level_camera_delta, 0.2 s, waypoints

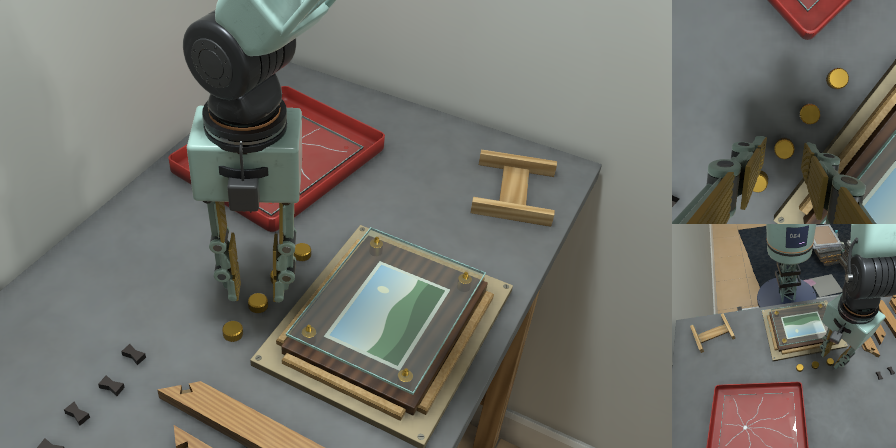R -85 757 718, 0 100 0, 100 0 -1, 45. Camera 808, 2 68 74, 100 -2 0

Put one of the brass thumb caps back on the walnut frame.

R500502500500500500500
